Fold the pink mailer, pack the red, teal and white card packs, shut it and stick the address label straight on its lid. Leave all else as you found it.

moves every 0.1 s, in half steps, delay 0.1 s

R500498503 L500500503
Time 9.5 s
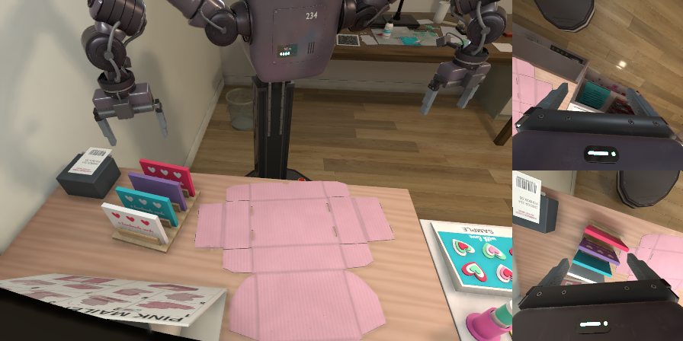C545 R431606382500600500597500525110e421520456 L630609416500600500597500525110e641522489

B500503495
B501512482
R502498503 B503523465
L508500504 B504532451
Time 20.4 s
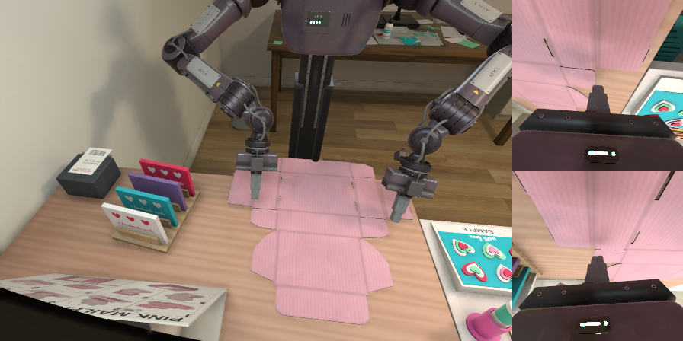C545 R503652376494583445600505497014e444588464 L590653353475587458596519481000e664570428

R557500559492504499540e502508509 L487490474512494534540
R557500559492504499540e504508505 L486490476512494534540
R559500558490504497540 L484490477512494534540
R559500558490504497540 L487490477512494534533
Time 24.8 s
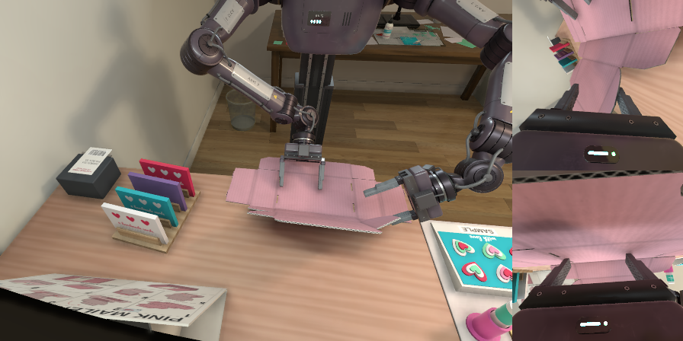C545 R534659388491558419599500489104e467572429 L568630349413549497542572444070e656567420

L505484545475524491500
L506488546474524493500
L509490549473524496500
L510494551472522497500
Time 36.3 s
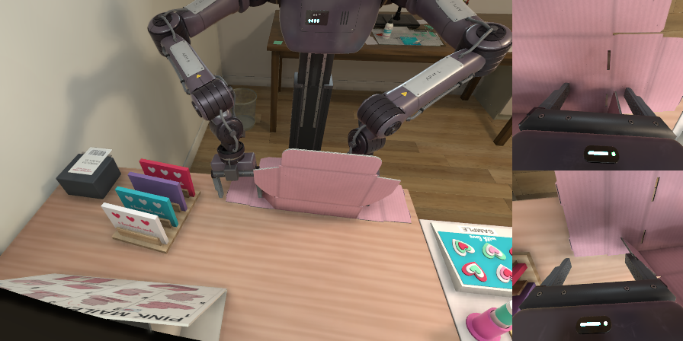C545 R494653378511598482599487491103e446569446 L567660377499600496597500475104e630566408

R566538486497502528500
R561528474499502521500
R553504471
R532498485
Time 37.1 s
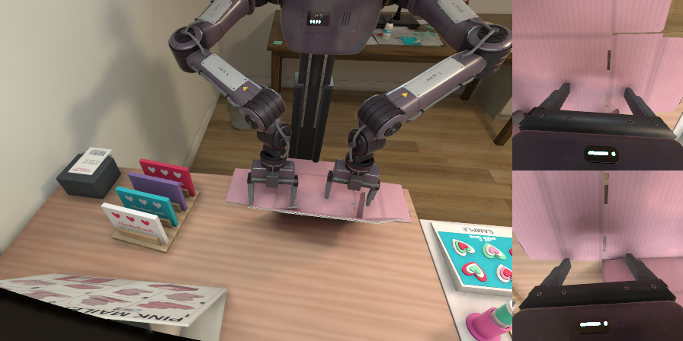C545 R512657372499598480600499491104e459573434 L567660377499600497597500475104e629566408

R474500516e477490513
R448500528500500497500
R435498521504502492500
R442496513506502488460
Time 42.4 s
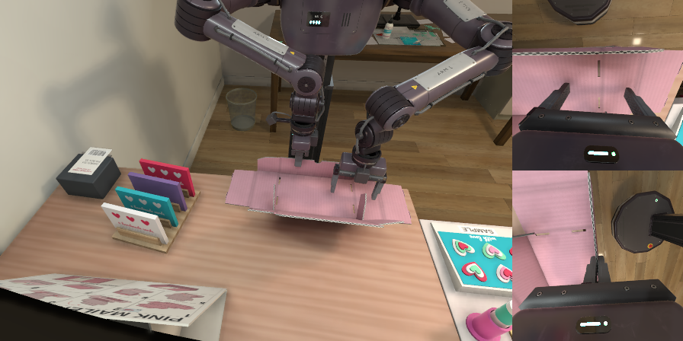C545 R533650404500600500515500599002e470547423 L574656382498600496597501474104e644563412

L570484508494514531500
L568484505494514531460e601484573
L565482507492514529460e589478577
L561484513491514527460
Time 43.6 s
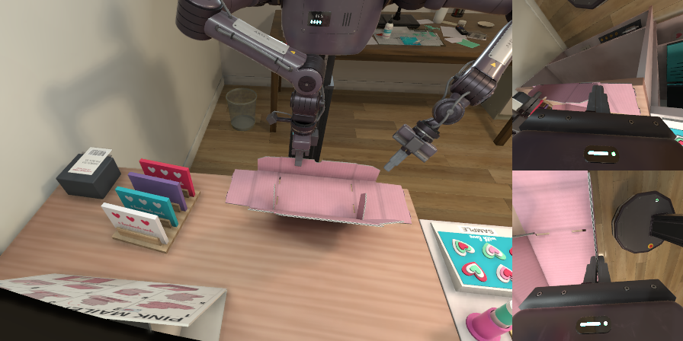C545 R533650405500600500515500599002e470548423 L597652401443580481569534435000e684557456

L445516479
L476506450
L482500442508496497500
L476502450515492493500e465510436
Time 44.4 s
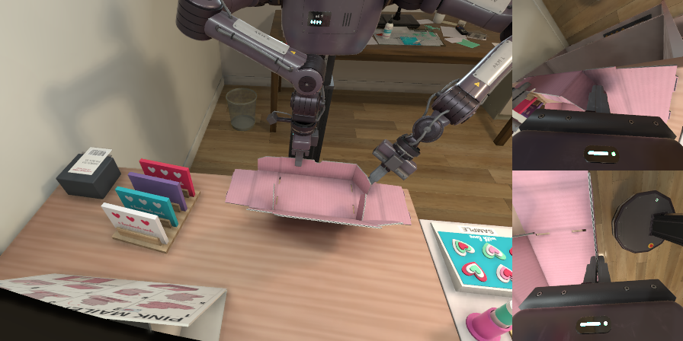C545 R533650404500600500516500599002e470548423 L580656387448585491574539446000e669565431

L444508506525488483500
L449508520525488483500
L455504533518492488500
L460500542508496494500
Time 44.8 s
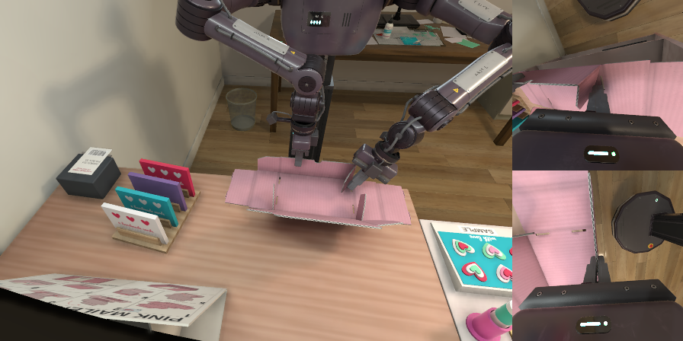C545 R533650404500600500516500599002e470547423 L568658389460592503583538460000e656568420

L476500531
hold
hold
L500500503
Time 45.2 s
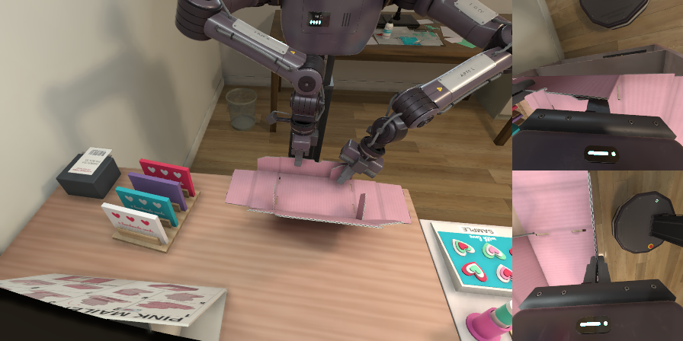C545 R533650404500600500515500599002e470547423 L564658393461592504584537462000e654569420

hold
hold
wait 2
L501500504
hold
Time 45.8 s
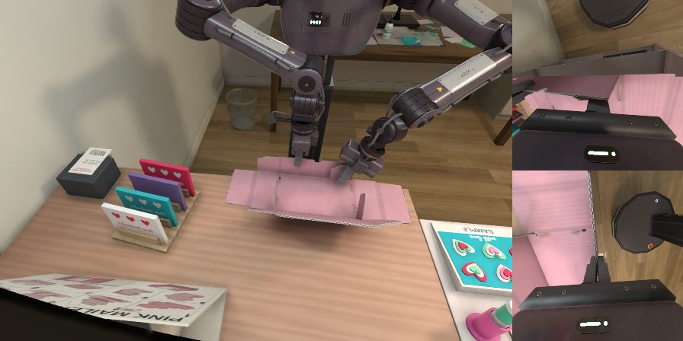C545 R533650404500600500515500599002e470547423 L564658393461592505584537462000e655569420

hold
hold
L518498481497502502500e506488501
L537496460494504505500
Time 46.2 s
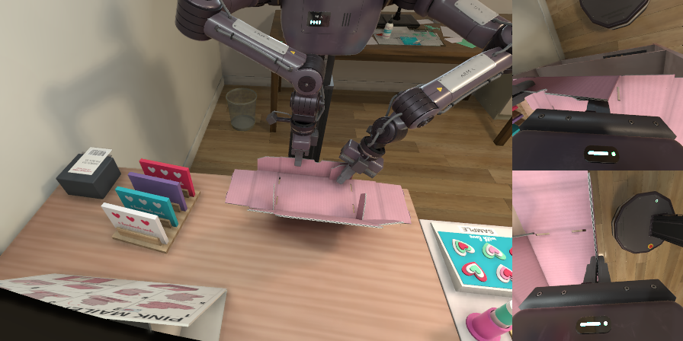C545 R533650404500600500515500599002e470547423 L564658393461592505584538461000e656568420

L545492464485506510500
L546492481480508513500
L549492494477510516500
L546490497477510513540
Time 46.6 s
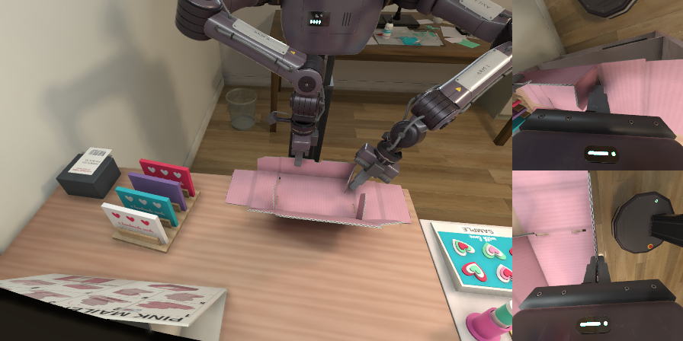C545 R533650404500600500515500599002e470547423 L575657386454588496579539452000e666565429

L529482495492500499540
L510474490506488482540
L499470486511484476540
L499468486513484477529
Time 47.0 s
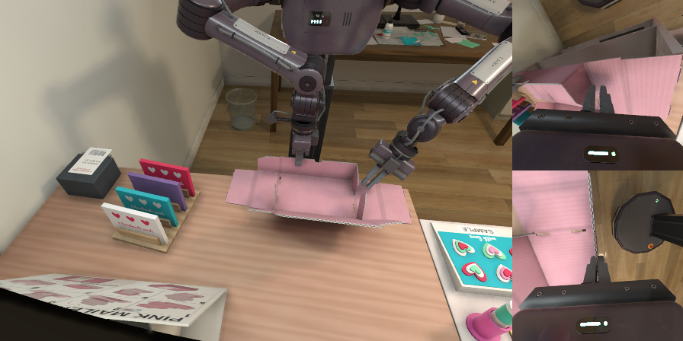C545 R533650405499600500515500599002e470547423 L580653385458590492581534453022e667563428

L503468488514484476500
L501470489513484474500
L491480489511484476500
L483490491511484476500e431486448
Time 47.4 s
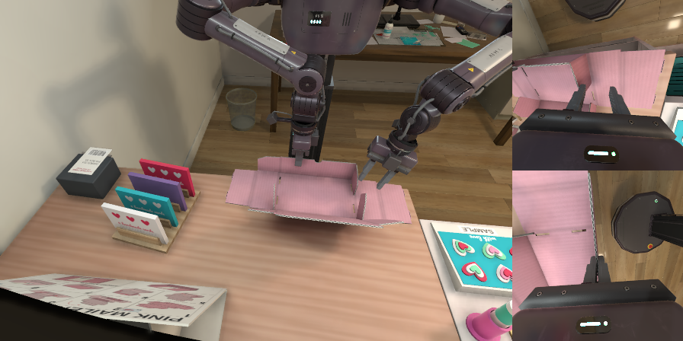C545 R533650405499600500515500599002e470547423 L581646381475597497592522467044e657560419

L478496492514484476500e421486448
L477496490514484476500e417484453
L478496492511484476500e412474457
L479494493510484477500e418474468
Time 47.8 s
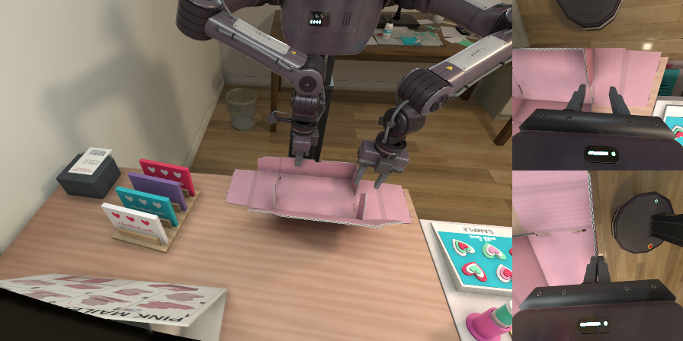C545 R533650405499600500515500599002e470547423 L576646379493600505598508480044e640555409

L488494497507490487500e448484483
hold
hold
hold
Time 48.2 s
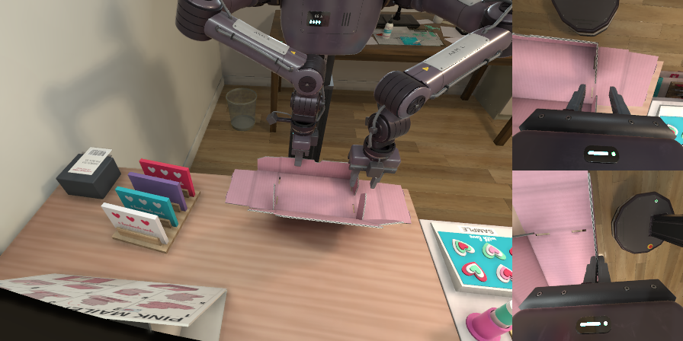C545 R533650404499600500515500599002e470547423 L574645378501600509599500486044e634553407

L494516482e474494493
L486530463502502499500e442486485
L484534454504502499500e432492488
L486530457503502500500
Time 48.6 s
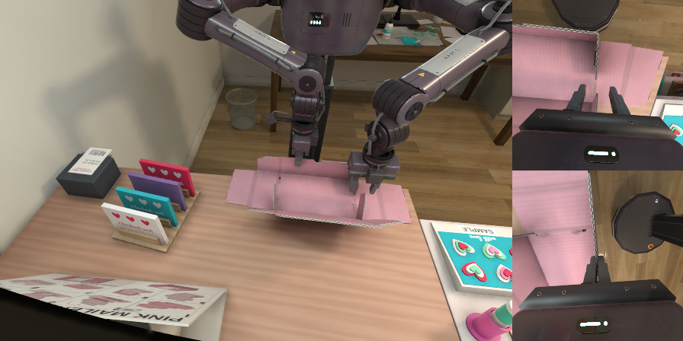C545 R533650405499600500515500599002e470547423 L572649373502599510599500485044e624551405

L493520478
hold
hold
L501498502499500498460
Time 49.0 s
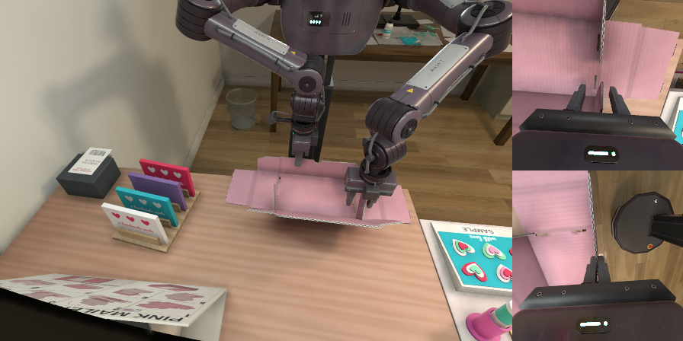C545 R533650404499600500515500599002e470547423 L571653368501599511599500485044e621553404

L501498502499500498460
L500498503500500500460
hold
L500498503500500500463
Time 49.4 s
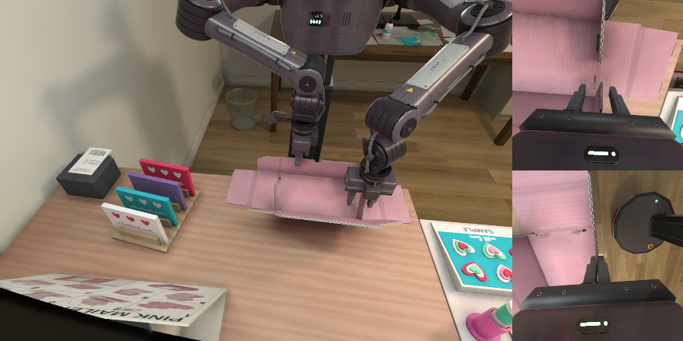C545 R533650405499600500515500599002e470547423 L571653368502599511599500485030e621552404

hold
hold
hold
hold
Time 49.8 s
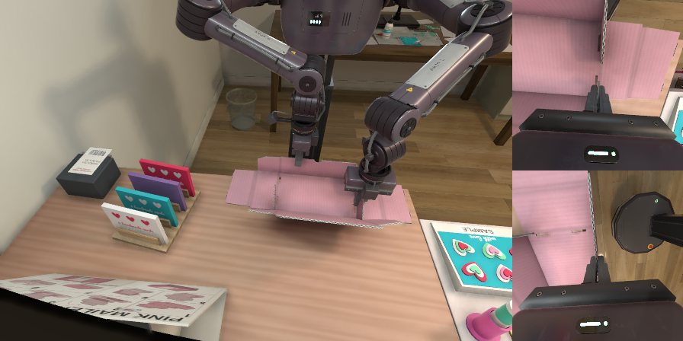C545 R533650404499600500515500599002e470547423 L571653368502599511599500484002e621552404

hold
L505506503486500501505
L506510508470500504500
L506512511464500503500
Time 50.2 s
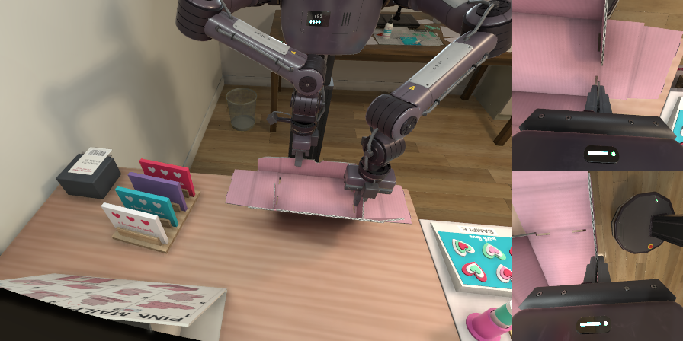C545 R533650404499600500515500599002e470547423 L571654369499600500599501484002e628552405

L505512509464500503500
L503512508465500505500
L503512508467500503500e525506509
L502514506467498503500e515506506
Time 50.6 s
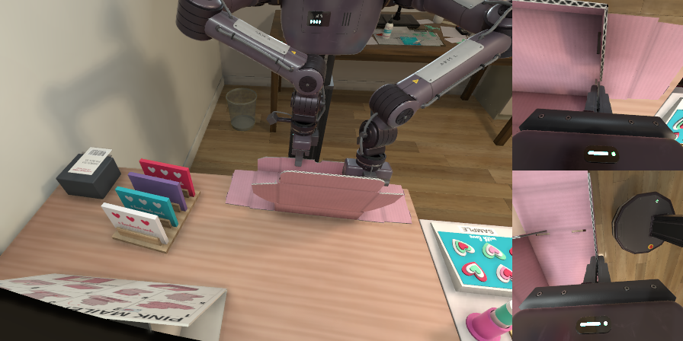C545 R533650404499600500515500599002e470547423 L571656370495596473599500484002e637553408

L502514506465498505500e519514508
L501514504465500505500e520530512
L502516503468500505500e522538515
L502520503481500502500
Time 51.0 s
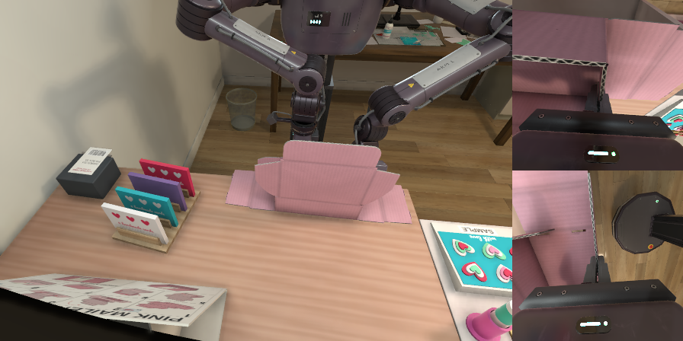C545 R533650404499600500515500599002e470547423 L571659371492586449599500484002e642558410

L502528503
L502530503
hold
hold
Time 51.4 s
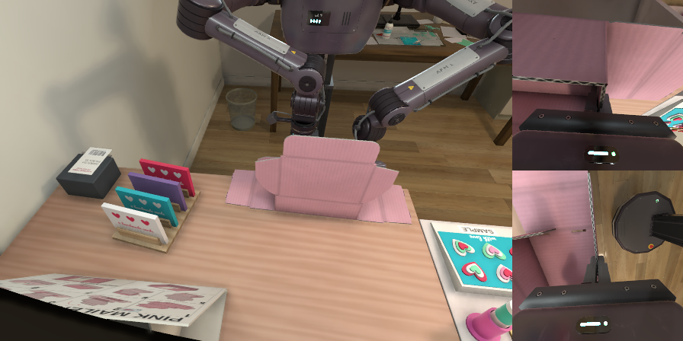C545 R533650404499600500515500599002e470547423 L571659371492586449599500484002e643559411

R498502507502498499500 L505530509494496499500
R496502511502496499500 L507530515494494499500
R495502517502494499500 L509530524494494499500
R495502519502492499500 L511530530e505528509
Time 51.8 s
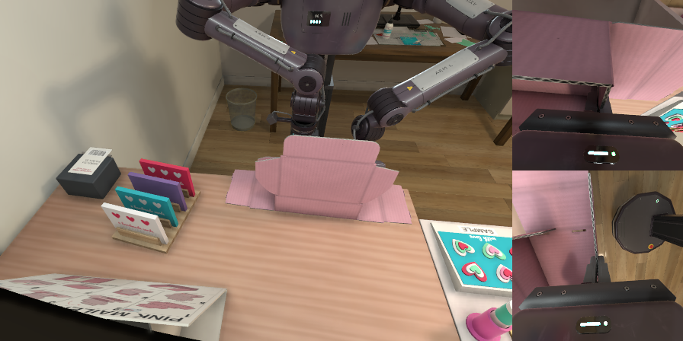C545 R533650405499600500514501599002e470547423 L571659372493585449599500487002e643560411

R495502517 L509530524494496499500
hold
hold
R496502508503498498516
hold
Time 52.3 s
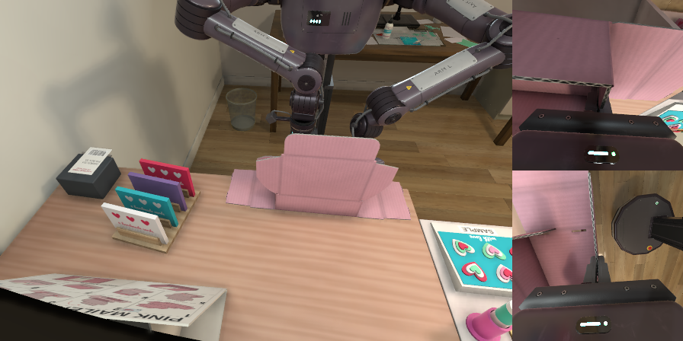C545 R533650406500600500512500599002e470547423 L571659373494585448599500489002e643562412

hold
hold
hold
hold
R500490500
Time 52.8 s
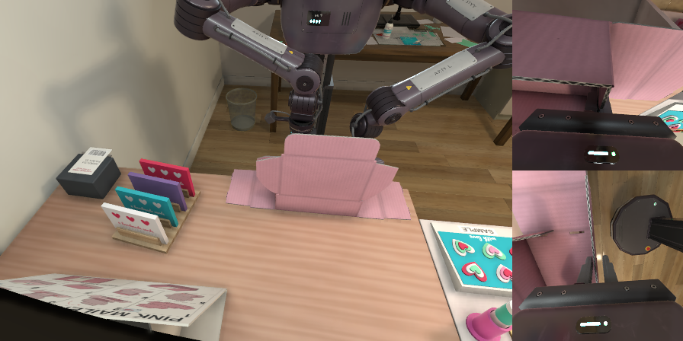C545 R532650407500600501512499599018e469548424 L571659373494585448599500489002e643562412

R491456502
R481424505500508500482
R484444505501546502500
R494482502501586502500e495496504
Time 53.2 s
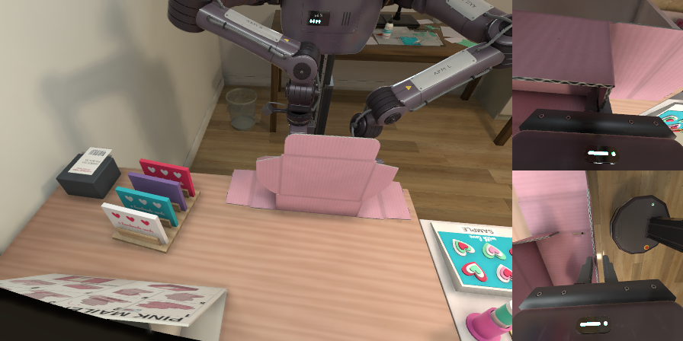C545 R529639407501600500519500598018e463543427 L571659373494585448599500489002e643562412

R500500500501602502500e506490498
R500502500499598498500
R483508511494566487500 L507530512
R465518520489530473500
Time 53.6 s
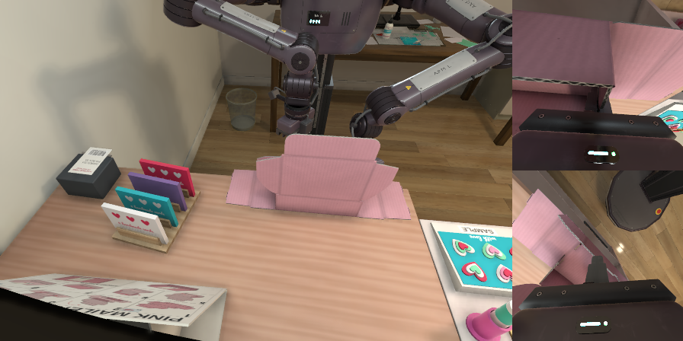C545 R528639408502600499578499562000e459544429 L572659373494585448599500489002e643562412

R456520525485514468500
R456520528484510467500
R459518525484510467500
R461518521484510467500
